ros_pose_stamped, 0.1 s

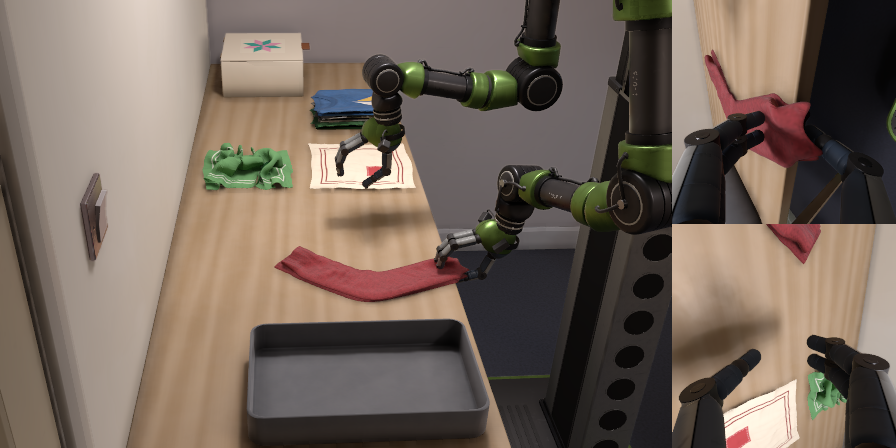R 454 -169 123, 51 1 -86, 86 0 51, 50, tips 0 -34 146, 12 33 146, -12 33 146. L 269 39 5, 77 1 -64, -64 0 -77, 41, tips 0 30 146, 12 -29 147, -12 -29 147. Base. Camera 612 1371 914, -7 -86 -51, -100 7 1
right_pose: {position: {x: 0.4537, y: -0.1686, z: 0.1233}, orientation: {x: 0.681, y: 0.683, z: 0.191, w: 0.182}}
right_gripper: {position: 0.0503}
right_thumb: {thumb_x: 0.0000, thumb_y: -0.0343, thumb_z: 0.1457}
right_index: {index_x: 0.0115, index_y: 0.0330, index_z: 0.1463}
right_middle: {middle_x: -0.0115, middle_y: 0.0331, middle_z: 0.1464}
left_pose: {position: {x: 0.2691, y: 0.0388, z: 0.0053}, orientation: {x: -0.642, y: 0.639, z: -0.297, w: 0.301}}
left_gripper: {position: 0.0414}
left_thumb: {thumb_x: 0.0000, thumb_y: 0.0295, thumb_z: 0.1458}
left_index: {index_x: 0.0115, index_y: -0.0290, index_z: 0.1468}
left_middle: {middle_x: -0.0115, middle_y: -0.0290, middle_z: 0.1465}
base: {forward: 0.0000, left: 0.0000, turn_left: 0.000}

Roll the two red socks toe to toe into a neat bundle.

right_pose: {position: {x: 0.4535, y: -0.1685, z: 0.1234}, orientation: {x: 0.680, y: 0.684, z: 0.191, w: 0.182}}
right_gripper: {position: 0.0507}
right_thumb: {thumb_x: 0.0000, thumb_y: -0.0344, thumb_z: 0.1456}
right_index: {index_x: 0.0115, index_y: 0.0332, index_z: 0.1463}
right_middle: {middle_x: -0.0115, middle_y: 0.0333, middle_z: 0.1464}
left_pose: {position: {x: 0.2662, y: 0.0389, z: 0.0080}, orientation: {x: -0.642, y: 0.640, z: -0.297, w: 0.301}}
left_gripper: {position: 0.0316}
left_thumb: {thumb_x: 0.0000, thumb_y: 0.0235, thumb_z: 0.1458}
left_index: {index_x: 0.0115, index_y: -0.0240, index_z: 0.1468}
left_middle: {middle_x: -0.0115, middle_y: -0.0239, middle_z: 0.1465}
base: {forward: 0.0000, left: -0.0001, turn_left: 0.000}
